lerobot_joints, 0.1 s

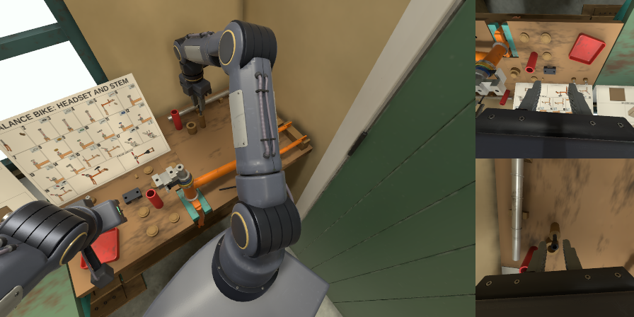R joints 29 42 6 66 -24 65 -104, 532 -471 903, 0 0 -100, -100 5 0, 27. L joints -45 13 4 125 -41 40 55, 338 -3 1023, 40 -16 -90, 37 93 0, 45. Torso joints 511. Base. Camera 16 -57 1512, 34 -43 -84, -78 -62 0
{"right_j1.pos": 29.3, "right_j2.pos": 42.1, "right_j3.pos": 5.9, "right_j4.pos": 66.1, "right_j5.pos": -24.3, "right_j6.pos": 64.7, "right_j7.pos": -103.5, "right_grip.pos": 25, "left_j1.pos": -45.5, "left_j2.pos": 13.3, "left_j3.pos": 3.7, "left_j4.pos": 125.2, "left_j5.pos": -40.5, "left_j6.pos": 40.3, "left_j7.pos": 54.5, "left_grip.pos": 41, "t1.pos": 511.2, "forward.pos": 0.0, "left.pos": 0.0, "turn_left.pos": 0.0}

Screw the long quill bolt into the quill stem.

{"right_j1.pos": 29.3, "right_j2.pos": 42.1, "right_j3.pos": 5.9, "right_j4.pos": 66.1, "right_j5.pos": -24.3, "right_j6.pos": 64.7, "right_j7.pos": -103.5, "right_grip.pos": 1, "left_j1.pos": -45.5, "left_j2.pos": 13.3, "left_j3.pos": 3.7, "left_j4.pos": 125.1, "left_j5.pos": -40.5, "left_j6.pos": 40.3, "left_j7.pos": 54.5, "left_grip.pos": 41, "t1.pos": 511.2, "forward.pos": -0.1, "left.pos": 0.1, "turn_left.pos": 0.0}
